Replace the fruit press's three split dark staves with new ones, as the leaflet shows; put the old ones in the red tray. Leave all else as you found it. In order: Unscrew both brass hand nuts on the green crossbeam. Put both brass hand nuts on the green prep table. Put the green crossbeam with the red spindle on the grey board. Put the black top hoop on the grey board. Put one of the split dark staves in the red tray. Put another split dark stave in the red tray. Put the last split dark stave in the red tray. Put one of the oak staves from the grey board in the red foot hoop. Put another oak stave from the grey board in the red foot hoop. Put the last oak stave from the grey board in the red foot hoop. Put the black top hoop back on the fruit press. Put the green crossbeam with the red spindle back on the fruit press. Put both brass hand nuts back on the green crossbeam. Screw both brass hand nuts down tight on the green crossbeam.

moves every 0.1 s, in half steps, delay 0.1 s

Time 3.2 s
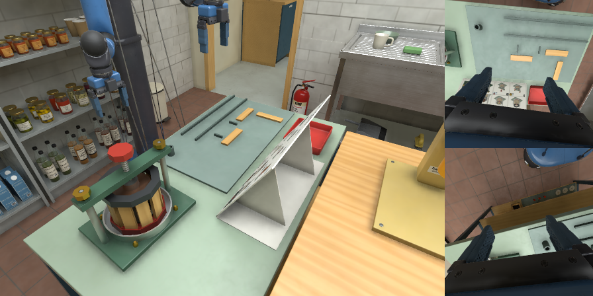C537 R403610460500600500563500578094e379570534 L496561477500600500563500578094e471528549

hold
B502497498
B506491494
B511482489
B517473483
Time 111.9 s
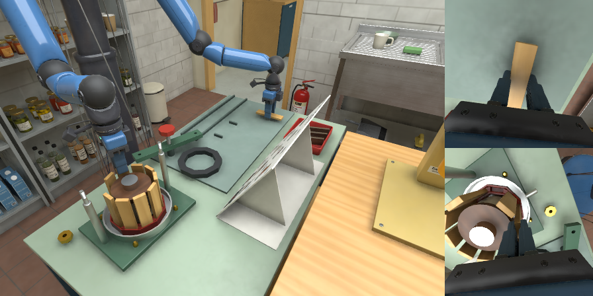C537 R432618386500600500442500582009e376571442 L556645512500600500554500584031e479569526

L431464434487452526500
L414476416487440533500
R499500498 L407480409489438537500
L406482407493438539500
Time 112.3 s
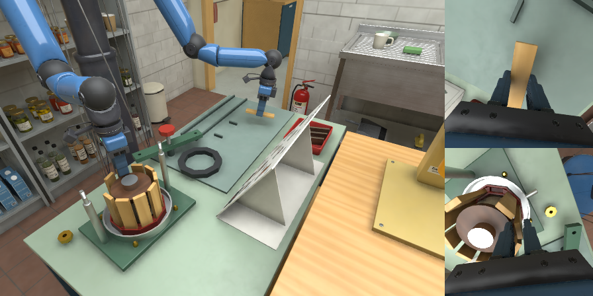C537 R432618386500600500442500582020e376571442 L540637497483598489519514597031e474572525

R501492502500498500500 L404482408497438541500
R508466514502488496500 L404480408500440544500
R521442527505476492510 L404480408502442547500
R543442554511452487500 L404480408506444550500
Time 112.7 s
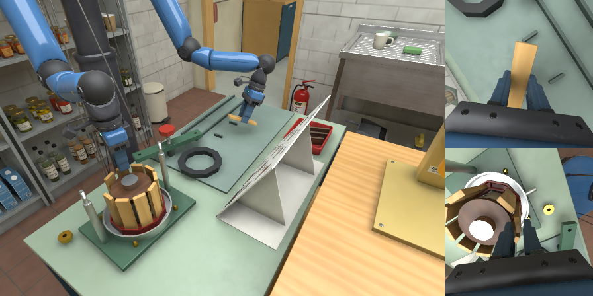C537 R433613388502600501437500578020e376571442 L519633477462589476469512594031e468574521

R564454581516428479500 L408480410508448549500
R575472595517418474500 L422482423509456543500
R581490598517420469500 L440486442509468534500
R586508595517428462500 L467492468505482520500
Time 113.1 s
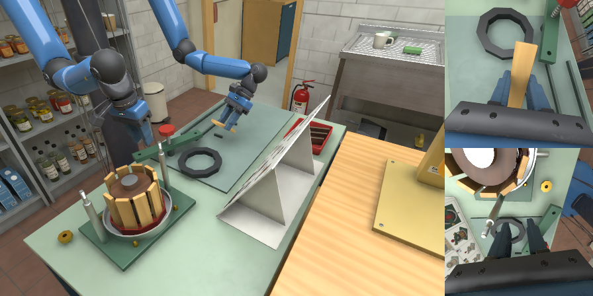C537 R448605406514598516406508535030e379570444 L501629459445576465437490577031e464575518

R591518592518436455500
R592522590516442451500 L499498498
R593520587512444449500
R593522587508448447500
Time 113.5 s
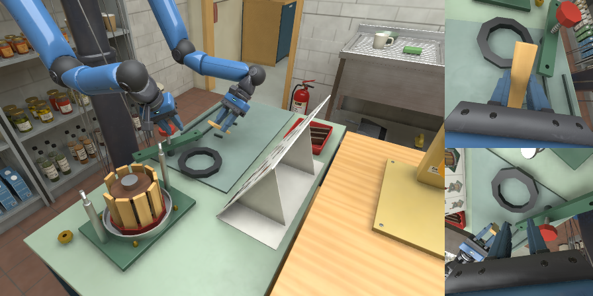C537 R468608426532587538408538490030e383570447 L498628457442573463434485574031e463575518

R589522584507452445500
R574516570504462451500
R555512551503474461500
R531508528500486477500
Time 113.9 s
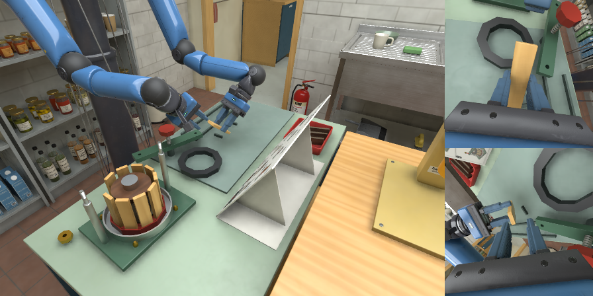C537 R486612443546570554436568465030e388567449 L498628457442573463434485574031e463575518

hold
hold
hold
R508510509
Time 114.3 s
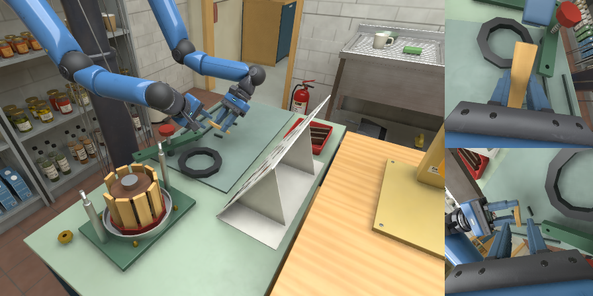C537 R488613445548567556442573462030e389567450 L498628457442573463434485574031e463575518

R518520519502500499500 L500500500
R522524522
R518522519
R509512511
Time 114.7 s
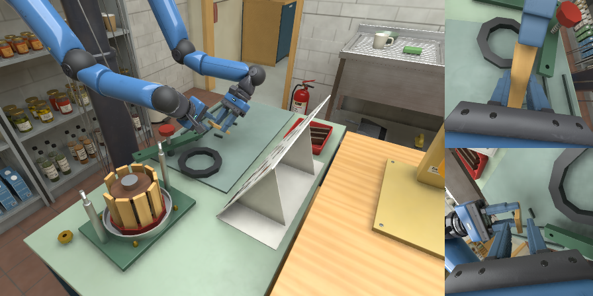C537 R492617449548567557443573463030e392565450 L498628457442573463434485574031e463575518

hold
hold
R500500500500500500477
R500500500
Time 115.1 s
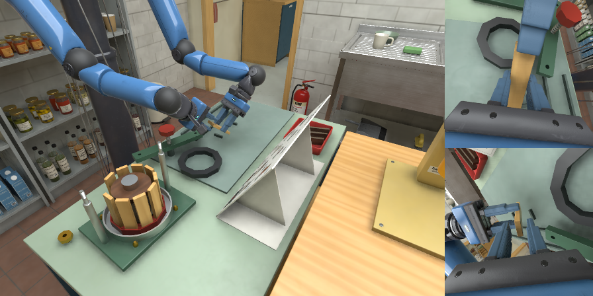C537 R492618450549567557443573463030e393565450 L498628457442573463434485574031e463575518

hold
hold
hold
hold
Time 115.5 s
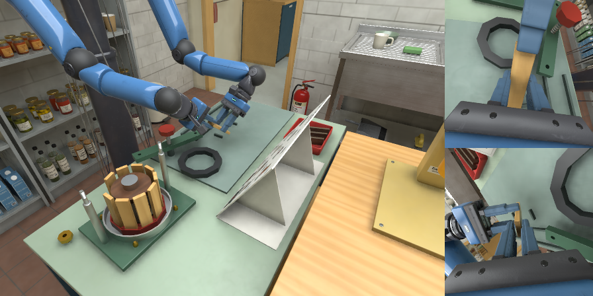C537 R493619450548567557443573463010e393564450 L498628457442573463434485574031e463575518

hold
hold
R500498500500500500497
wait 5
L498500501500500500524
hold
hold
R500500500
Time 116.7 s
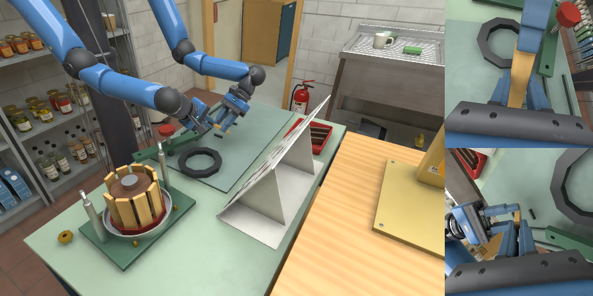C537 R492618450548567557443573463009e393564450 L498628457442573463434485574031e463575518

hold
hold
hold
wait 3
L506492503
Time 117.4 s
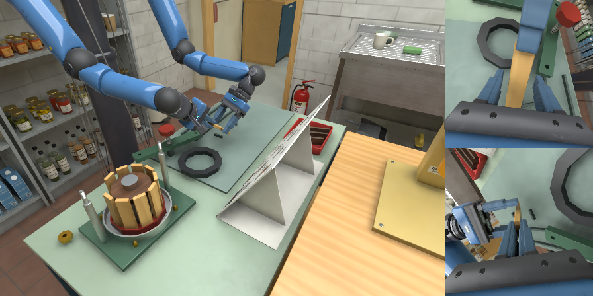C537 R493619450548567557443573463009e393564450 L498628457442573463434485574055e463575518

L515478510
R485498490499500503500 L523472515
R459498473494502506500 L523472515
R433492453490504511500 L515478510
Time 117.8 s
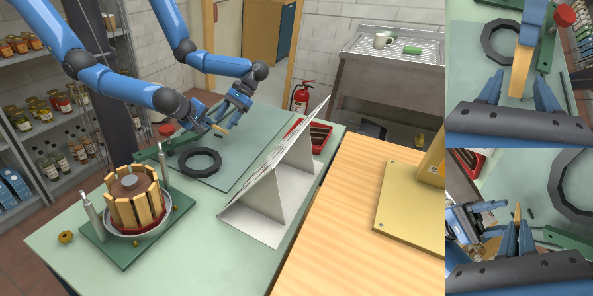C537 R490618448547568556441572462009e392565450 L502624459442573463434485574055e465575518

R412482441488506514500 L505490504
R402474432485508518500
R399472432483508519500
R398470430483508519500
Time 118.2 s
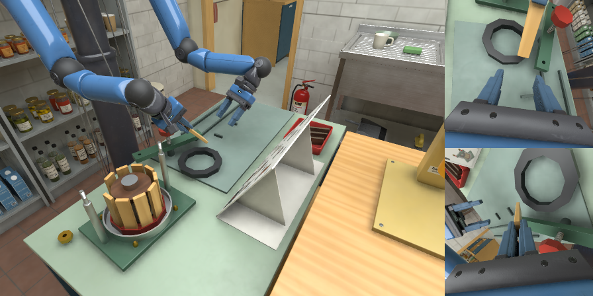C537 R470614434542579545432560459009e380572451 L503622460442573463434485574055e466574518

R400472429483510519500
R400474429482510517500
R400474429482508517500
R400478424480510521500
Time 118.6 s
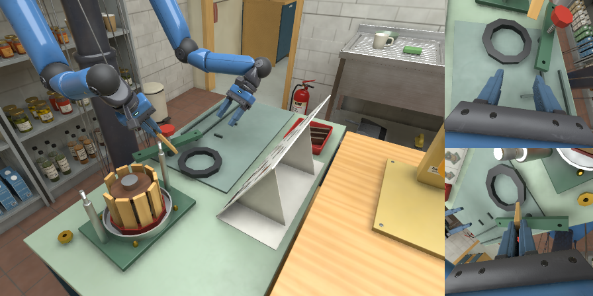C537 R448608419534589531421545457009e370576452 L503622460442573463434485574055e466574518

R400486417475516524500
R402494412470518524500
R404502408468520528500
R416506401468520528500
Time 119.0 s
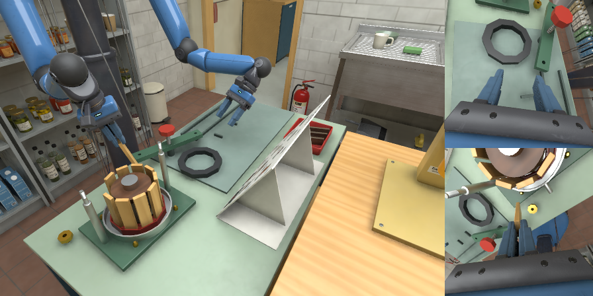C537 R426606400520598509410522461009e365577451 L503622460442573463434485574055e466574518

R438510390475516524500
R466514388484510516500
R499516392
R521514418497502499500
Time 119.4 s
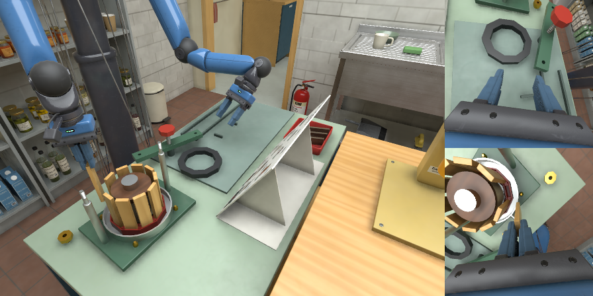C537 R414609377505600493405503469009e366575445 L503622460442573463434485574055e466574518

R532510456
R537508488
R541504506
R531502510
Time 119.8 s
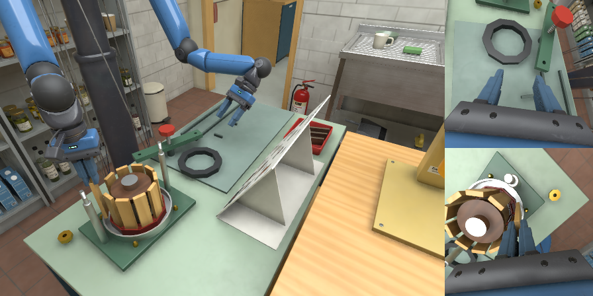C537 R421611369506600493405503470009e371570436 L503622460442573463434485574055e466574518

hold
hold
hold
hold
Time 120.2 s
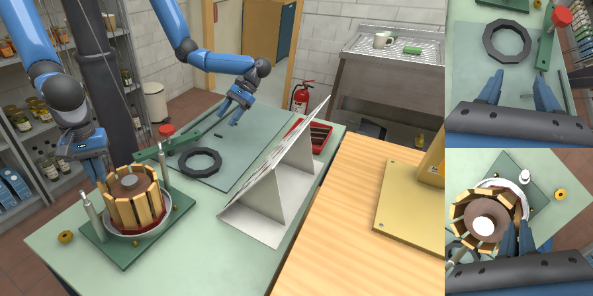C537 R424612370506600492405503470009e373569436 L503622460442573463434485574055e466574518

R500504500502500499500
R501508502
R498508501
R498508501
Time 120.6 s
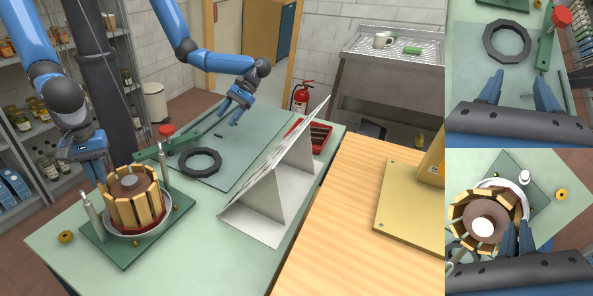C537 R424613370507600493405504470009e373569436 L503622460442573463434485574055e466574518

R499504503
R499502505
R497502506
R499502505503498501500
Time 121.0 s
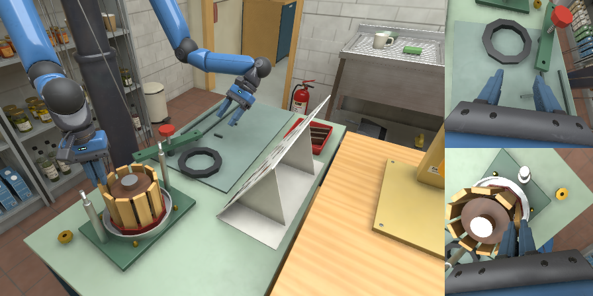C537 R424613370507599492405504470009e372570437 L503622460442573463434485574055e466574518

R502500499505500504500
R506500494509500507500
R508502490510500508500
R508504490510500508500
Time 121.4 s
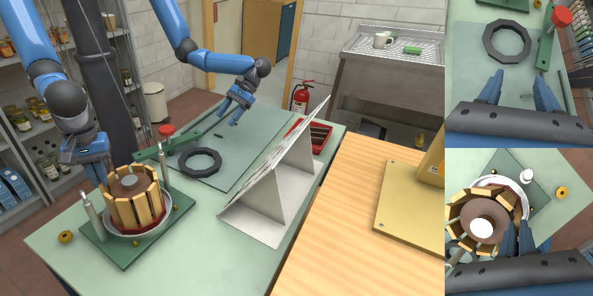C537 R425614370503600497405502470009e374568435 L503622460442573463434485574055e466574518

R505506492
R501508497503500501500
R500506500
hold
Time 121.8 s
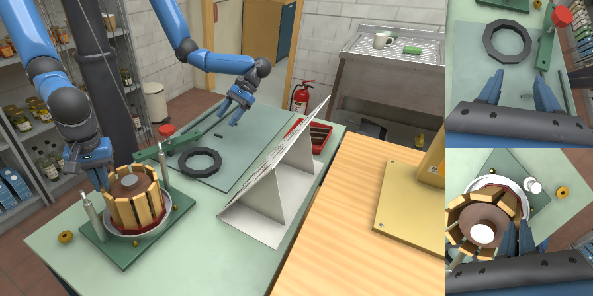C537 R426616368500600501405501470009e377565431 L503622460442573463434485574055e466574518

hold
hold
R500508500
R500514500500500500511
hold
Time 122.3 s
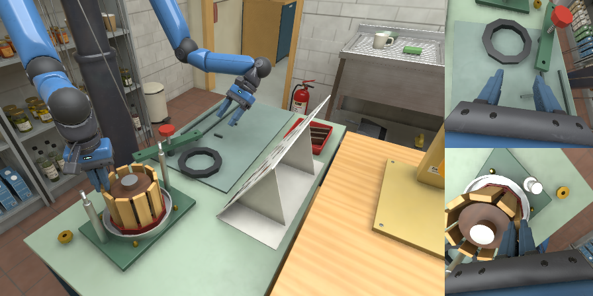C537 R426617368500600501405501470009e377565431 L503622460442573463434485574055e466574518

R498502501
hold
hold
hold
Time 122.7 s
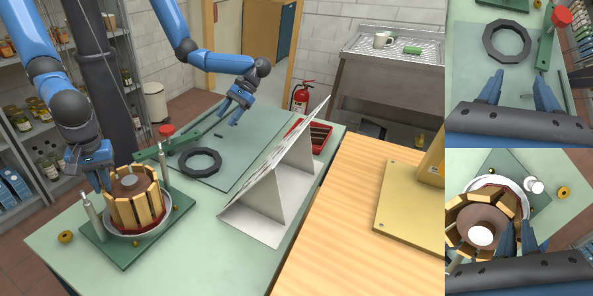C537 R426618369500600501405500470020e377565431 L503622460442573463434485574055e466574518

R501492502
R503466512
R508442530497498499524
R519444561496496498500
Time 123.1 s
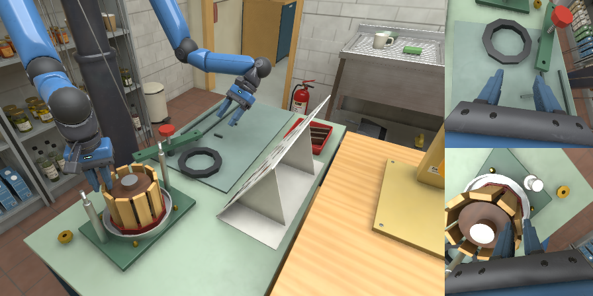C537 R426614369500600501405501470020e377565432 L503622460442573463434485574055e466574518

R532460590497496499500
R547490600499494503500
R561518596500494507500
R566534593501494509500
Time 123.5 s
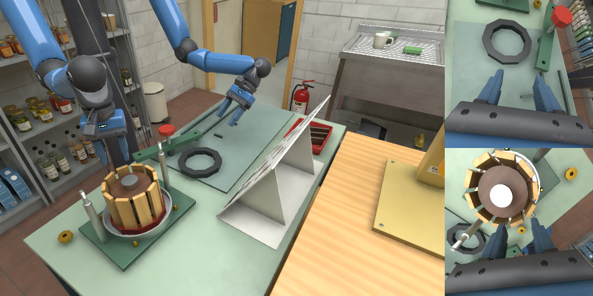C537 R433606386501600498406500466044e378569441 L503622460442573463434485574055e466574518

R567538590502492508500
R566540589502492508500
R566542584501494506500
R564556578500498500500
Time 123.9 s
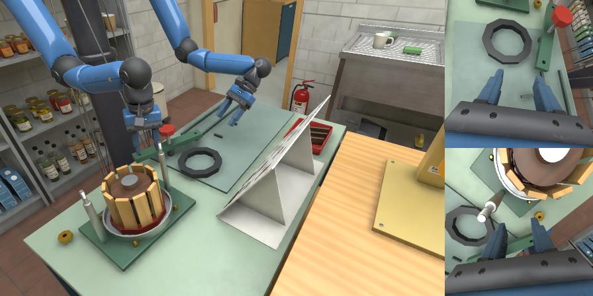C537 R448615407494600499408494461044e385569449 L503622460442573463434485574055e466574518

R563570567500502493500
R556582555503506489500
R548586542504508486500
R529576522
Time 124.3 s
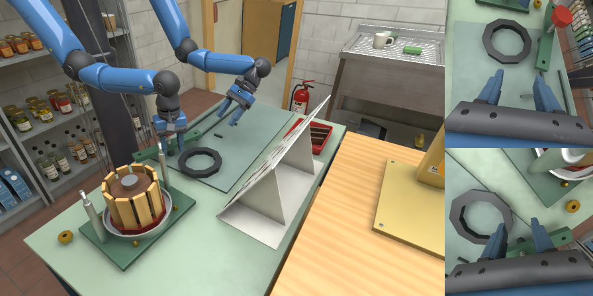C537 R462630422496600499408496462044e391567454 L503622460442573463434485574055e466574518

R512558509
R504532502
hold
hold
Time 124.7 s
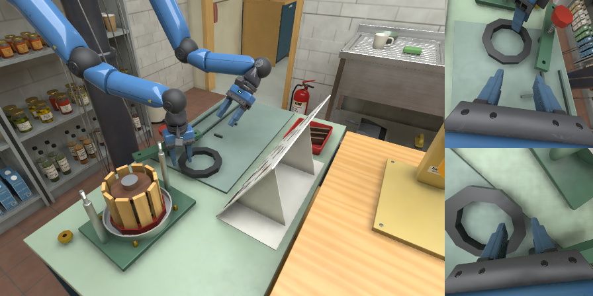C537 R466643425499600500407500464044e394565454 L503622460442573463434485574055e466574518

hold
R499512498
R501524497
R500526500
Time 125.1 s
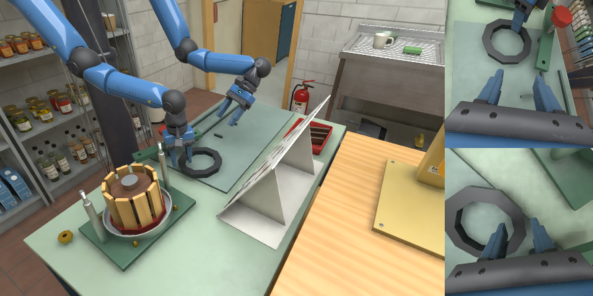C537 R466644425500600500407500464044e394565454 L503622460442573463434485574055e466574518

R500522500
R500512500
hold
R498500501
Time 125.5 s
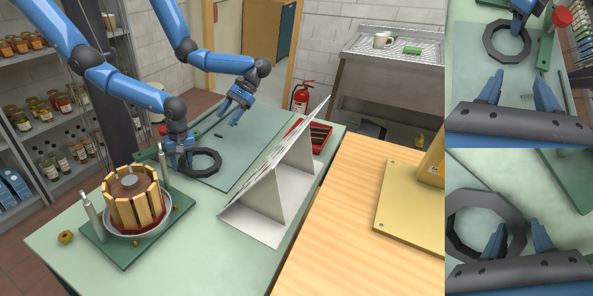C537 R466649425500600500407500464044e396563453 L503622460442573463434485574055e466574518

R498500501500500500468
hold
hold
R500500500
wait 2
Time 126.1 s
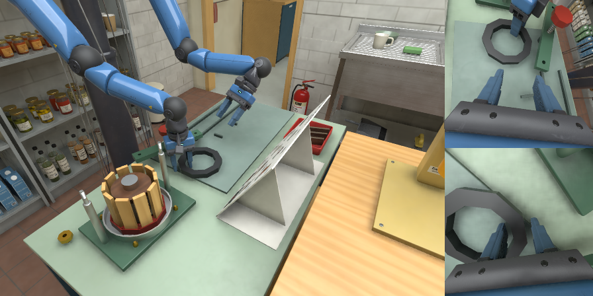C537 R466649425500600500407500464044e396563453 L503622460442573463434485574055e466574518

hold
hold
hold
hold
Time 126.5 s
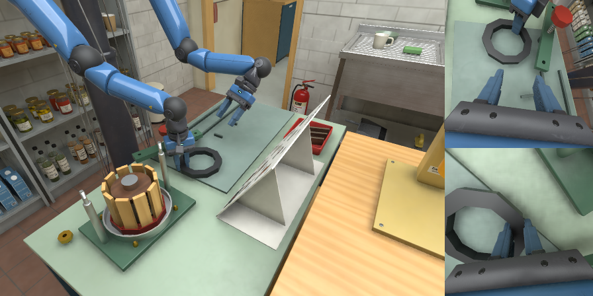C537 R466649425500600500407500464022e396563453 L503622460442573463434485574055e466574518

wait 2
R499466498 L464506502499504491505
R497430495499504498500 L427512501499508482500
R497402488496514493500 L400516503499510479500
R491386480493524492500 L392516506498512478500
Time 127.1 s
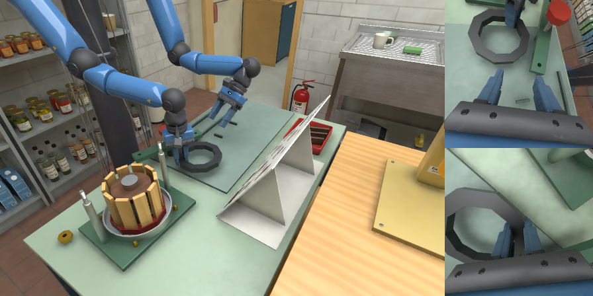C537 R466639424500600499406500467022e393566454 L493624460447578465436491576055e458578521

R490378476493530492500 L404514506499510479500
R491378473495532491500 L430512504501508486500
R492380470495530491500 L463508501500504493500
R489386465496534489500
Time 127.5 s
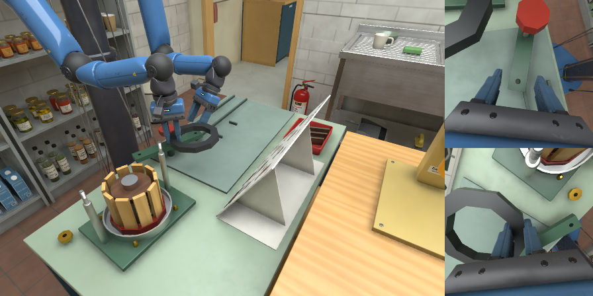C537 R463613419506600494401505488022e388569455 L474627461456584469441499581060e439582530

R475400454499546487500
R462418443504562484500
R448444431510578482500
R439466424518590480500
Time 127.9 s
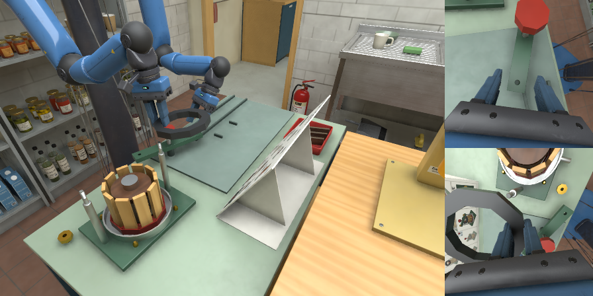C537 R457593408513599491405515529022e386569451 L474627461456584468441500581060e438582531

R437484421523596480500 L498498501
R441500423523596484500
R457530446521590499500
R477558472519582517500
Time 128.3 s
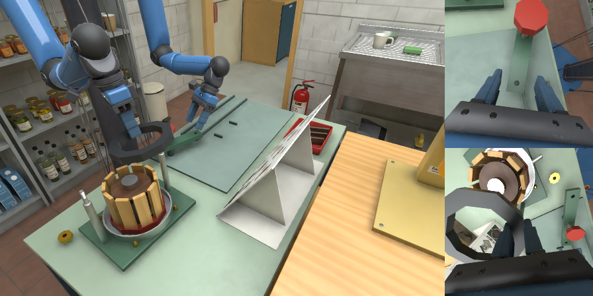C537 R443592391520598496452513587022e379570443 L474627461456584468441500581060e438582531

R492570491512572525500
R500568500507556524500
R502556503501532513500
R501542502
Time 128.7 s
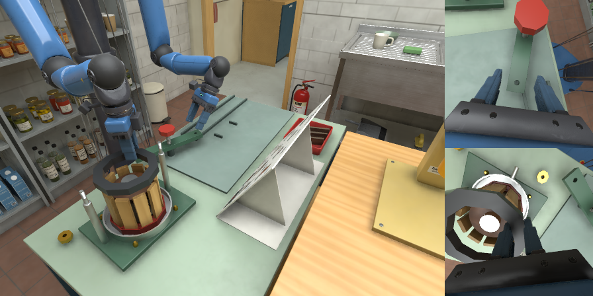C537 R441608389501600501499499600022e382567440 L474627461456584468441500581060e438582531

R498520501
R498504501
hold
hold
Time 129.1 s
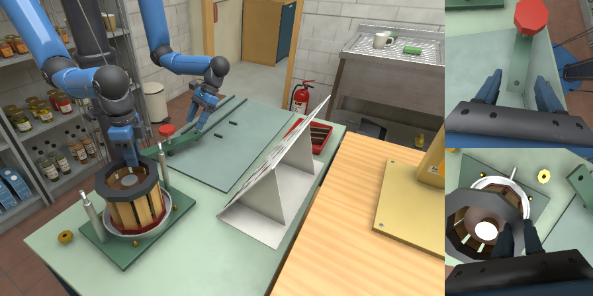C537 R441613389501600500501500600022e381568441 L474627461456584468441500581060e438582531

R501496502498500501500
hold
R498500501
R499504503498500501500
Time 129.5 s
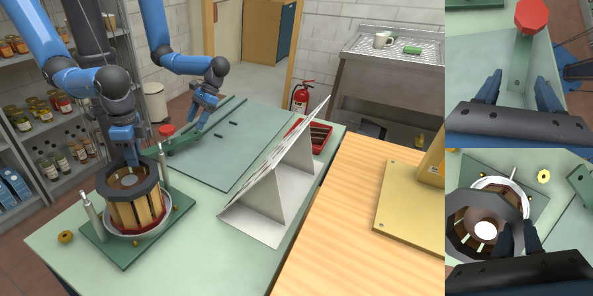C537 R441612389501600500501500600022e381568441 L474627461456584468441500581060e438582531

R499508503
R501508502
R501510502
R501510502
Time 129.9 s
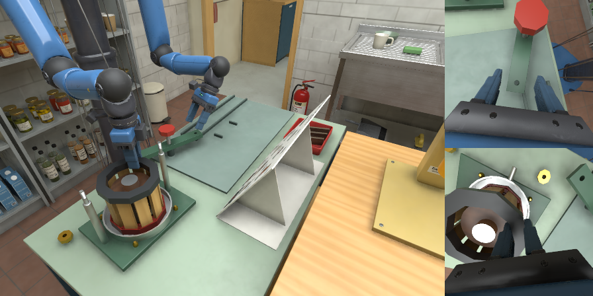C537 R441615390500600500501500600022e381568442 L474627461456584468441500581060e438582531

R498508501
hold
hold
hold
R502502499 L474500483
